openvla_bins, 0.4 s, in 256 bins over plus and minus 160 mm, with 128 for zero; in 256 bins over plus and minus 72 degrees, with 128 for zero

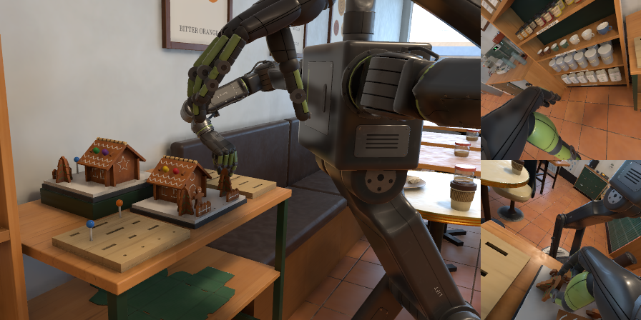R -48 38 1328, 4 94 33, 85 14 -50, 14, tips 15 26 124, 15 65 125, 7 45 62, -10 43 56, -22 42 51. L 13 -56 466, -2 97 22, 99 -1 14, 96, tips 15 12 123, 21 -106 124, 4 -106 125, -13 -107 122, -28 -104 102. Base. Camera 1236, 2 -97 -22

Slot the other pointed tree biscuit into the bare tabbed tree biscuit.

128 136 130 128 128 128 1 128 128 128 128 128 128 128 128 128 128 128 128 128 128 128 128 128 128 128 128 128 255 128 128 128 128 128 128 128 128 128 128 128 128 128 128 128 128 128 128
